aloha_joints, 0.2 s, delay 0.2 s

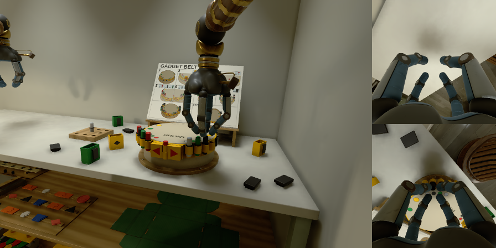R joints 96 67 -118 113 57 -76 -61, 441 -507 142, -1 -1 -100, 4 100 -1, 24, tips 0 -22 179, 22 0 179, 0 22 179, -22 0 179. L joints 12 27 20 90 -10 -115 56, 640 517 217, 0 0 -100, 0 -100 0, 50, tips 0 35 179, 34 0 178, 0 -35 179, -35 0 179. Torso joints 613. Base. Camera -138 -578 303, 95 21 -25, 23 -97 4
[0.212, 0.473, 0.346, 1.572, -0.170, -2.015, 0.974, 0.25, 0.000, 0.035, 0.179, 0.034, 0.000, 0.178, 0.000, -0.035, 0.179, -0.035, 0.000, 0.179, 1.678, 1.177, -2.058, 1.969, 0.996, -1.333, -1.064, 0.12, 0.000, -0.022, 0.179, 0.022, 0.000, 0.179, 0.000, 0.022, 0.179, -0.022, 0.000, 0.179, 0.613, 0.000, 0.000, 0.000]

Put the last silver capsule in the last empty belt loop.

[0.213, 0.475, 0.346, 1.571, -0.171, -2.016, 0.973, 0.26, 0.000, 0.035, 0.179, 0.035, 0.000, 0.178, 0.000, -0.035, 0.178, -0.035, 0.000, 0.178, 1.579, 1.162, -2.022, 2.042, 0.992, -1.410, -0.919, 0.13, 0.000, -0.021, 0.179, 0.022, 0.000, 0.179, 0.000, 0.023, 0.179, -0.022, 0.000, 0.179, 0.612, 0.000, 0.000, 0.000]
